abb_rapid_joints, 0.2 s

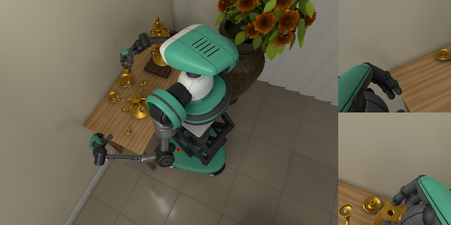R joints 66 18 -54 110 43 -84 66, 470 100 1060, -6 40 -91, 97 22 4, 9, tips 19 29 124, 19 63 125, 6 45 62, -10 43 56, -22 42 51. L joints -13 17 63 117 72 -90 -19, 301 487 917, 20 -38 -90, -98 -16 -15, 24, tips 14 -27 124, 24 -66 125, 7 -66 125, -10 -40 66, -22 -40 60. Torso joints 270. Base. Camera -317 461 2022, 36 -28 -89, -74 -67 -9
T_ROB_R: MoveAbsJ [66.1,17.5,-54.0,110.5,43.3,-84.4,66.2], vmax, fine, tool0;
T_ROB_R: g_MoveTo 9.4;
T_ROB_R: Set_thumb [19.1,29.3,124.4];
T_ROB_R: Set_index [18.9,62.6,125.4];
T_ROB_R: Set_middle [6.0,44.8,62.4];
T_ROB_R: Set_ring [-10.1,43.3,55.5];
T_ROB_R: Set_little [-22.1,42.0,51.0];
T_ROB_L: MoveAbsJ [-12.8,17.1,63.2,116.7,71.8,-90.2,-18.8], vmax, fine, tool0;
T_ROB_L: g_MoveTo 23.7;
T_ROB_L: Set_thumb [14.4,-27.3,124.2];
T_ROB_L: Set_index [23.7,-65.8,125.4];
T_ROB_L: Set_middle [6.5,-66.2,125.1];
T_ROB_L: Set_ring [-9.7,-39.8,65.8];
T_ROB_L: Set_little [-21.8,-39.6,59.5];
Set_torso [270.1];
Set_base [0.0,0.0,0.0];

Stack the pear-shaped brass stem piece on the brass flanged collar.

T_ROB_R: MoveAbsJ [68.4,15.6,-51.6,110.2,50.7,-85.5,60.8], vmax, fine, tool0;
T_ROB_R: g_MoveTo 0.0;
T_ROB_R: Set_thumb [21.9,56.3,114.3];
T_ROB_R: Set_index [19.9,36.9,114.3];
T_ROB_R: Set_middle [6.0,44.8,62.3];
T_ROB_R: Set_ring [-10.2,43.5,55.2];
T_ROB_R: Set_little [-21.7,42.1,51.2];
T_ROB_L: MoveAbsJ [-12.9,17.1,63.3,116.8,71.8,-90.2,-18.8], vmax, fine, tool0;
T_ROB_L: g_MoveTo 24.1;
T_ROB_L: Set_thumb [14.5,-27.2,124.2];
T_ROB_L: Set_index [24.1,-66.7,125.2];
T_ROB_L: Set_little [-21.7,-39.6,59.6];
Set_base [0.2,0.0,0.0];
